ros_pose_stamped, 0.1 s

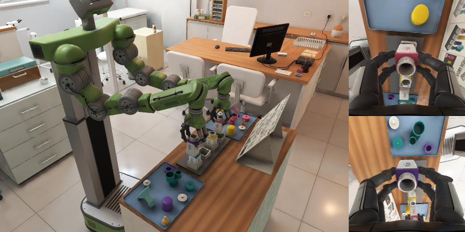R 636 -99 229, -1 -1 -100, -98 20 1, 41, tips 18 -28 146, 18 29 147, -18 29 147, -18 -28 146. L 669 234 144, 0 0 -100, 99 -13 0, 41, tips 19 27 146, 18 -30 146, -18 -29 146, -18 28 146. Base. Camera 954 -949 952, -37 75 -55, 90 43 -1
right_pose: {position: {x: 0.6362, y: -0.0990, z: 0.2292}, orientation: {x: 0.632, y: -0.775, z: 0.001, w: 0.008}}
right_gripper: {position: 0.0408}
right_thumb: {thumb_x: 0.0185, thumb_y: -0.0277, thumb_z: 0.1460}
right_index: {index_x: 0.0184, index_y: 0.0290, index_z: 0.1466}
right_middle: {middle_x: -0.0184, middle_y: 0.0290, middle_z: 0.1466}
right_ring: {ring_x: -0.0184, ring_y: -0.0279, ring_z: 0.1463}
left_pose: {position: {x: 0.6687, y: 0.2341, z: 0.1441}, orientation: {x: -0.752, y: -0.659, z: -0.001, w: 0.002}}
left_gripper: {position: 0.0408}
left_thumb: {thumb_x: 0.0186, thumb_y: 0.0271, thumb_z: 0.1462}
left_index: {index_x: 0.0184, index_y: -0.0297, index_z: 0.1465}
left_middle: {middle_x: -0.0184, middle_y: -0.0292, middle_z: 0.1464}
left_ring: {ring_x: -0.0184, ring_y: 0.0277, ring_z: 0.1460}
base: {forward: 0.0000, left: 0.0000, turn_left: 0.000}

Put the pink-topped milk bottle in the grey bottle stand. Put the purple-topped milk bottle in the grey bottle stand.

right_pose: {position: {x: 0.6472, y: -0.0318, z: 0.2243}, orientation: {x: 0.634, y: -0.773, z: 0.005, w: 0.004}}
right_gripper: {position: 0.0258}
right_thumb: {thumb_x: 0.0185, thumb_y: 0.0060, thumb_z: 0.1302}
right_index: {index_x: 0.0184, index_y: -0.0193, index_z: 0.1205}
right_middle: {middle_x: -0.0184, middle_y: -0.0193, middle_z: 0.1203}
right_ring: {ring_x: -0.0184, ring_y: 0.0190, ring_z: 0.1202}
left_pose: {position: {x: 0.6714, y: 0.2288, z: 0.1452}, orientation: {x: -0.766, y: -0.643, z: -0.003, w: 0.000}}
left_gripper: {position: 0.0258}
left_thumb: {thumb_x: 0.0185, thumb_y: -0.0069, thumb_z: 0.1303}
left_index: {index_x: 0.0184, index_y: 0.0186, index_z: 0.1202}
left_middle: {middle_x: -0.0184, middle_y: 0.0189, middle_z: 0.1201}
left_ring: {ring_x: -0.0184, ring_y: -0.0183, ring_z: 0.1208}
base: {forward: -0.0001, left: 0.0001, turn_left: 0.000}
